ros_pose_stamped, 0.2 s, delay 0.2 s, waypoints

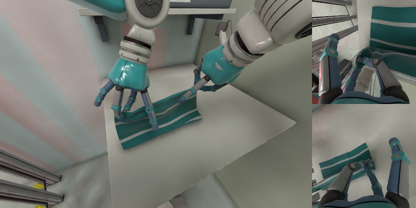R 419 -166 129, 54 10 -84, -64 -60 -48, 0, tips 0 -4 124, 75 0 122, 0 8 123, -83 0 119. L 341 53 106, -28 32 -90, 85 -36 -39, 0, tips 0 3 122, 75 0 122, 0 -8 122, -85 0 118. Base. Head -6 42. Camera 160 -8 297, 74 -8 -67, -10 -99 0
right_pose: {position: {x: 0.4195, y: -0.1660, z: 0.1293}, orientation: {x: -0.863, y: 0.415, z: -0.231, w: 0.170}}
right_gripper: {position: 0.0000}
right_thumb: {thumb_x: 0.0000, thumb_y: -0.0042, thumb_z: 0.1241}
right_index: {index_x: 0.0753, index_y: 0.0000, index_z: 0.1216}
right_middle: {middle_x: 0.0000, middle_y: 0.0082, middle_z: 0.1232}
right_ring: {ring_x: -0.0830, ring_y: 0.0000, ring_z: 0.1188}
left_pose: {position: {x: 0.3408, y: 0.0532, z: 0.1061}, orientation: {x: -0.824, y: -0.522, z: 0.035, w: 0.216}}
left_gripper: {position: 0.0000}
left_thumb: {thumb_x: 0.0000, thumb_y: 0.0025, thumb_z: 0.1221}
left_index: {index_x: 0.0753, index_y: 0.0000, index_z: 0.1221}
left_middle: {middle_x: 0.0000, middle_y: -0.0076, middle_z: 0.1223}
left_ring: {ring_x: -0.0845, ring_y: 0.0000, ring_z: 0.1178}
base: {forward: 0.0000, left: 0.0000, turn_left: 0.000}
head: {pan: -0.104, tilt: 0.734}

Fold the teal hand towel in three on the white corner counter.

right_pose: {position: {x: 0.4266, y: -0.1672, z: 0.1154}, orientation: {x: -0.863, y: 0.415, z: -0.233, w: 0.169}}
right_thumb: {thumb_x: 0.0000, thumb_y: 0.0242, thumb_z: 0.1009}
right_index: {index_x: 0.0767, index_y: 0.0000, index_z: 0.1212}
right_middle: {middle_x: 0.0000, middle_y: -0.0286, middle_z: 0.0897}
right_ring: {ring_x: -0.0829, ring_y: 0.0000, ring_z: 0.1188}
left_pose: {position: {x: 0.3488, y: 0.0554, z: 0.0956}, orientation: {x: -0.830, y: -0.515, z: 0.044, w: 0.210}}
left_thumb: {thumb_x: 0.0000, thumb_y: -0.0227, thumb_z: 0.1007}
left_index: {index_x: 0.0753, index_y: 0.0000, index_z: 0.1222}
left_middle: {middle_x: 0.0000, middle_y: 0.0275, middle_z: 0.0905}
left_ring: {ring_x: -0.0855, ring_y: 0.0000, ring_z: 0.1174}
base: {forward: 0.0001, left: 0.0000, turn_left: 0.001}
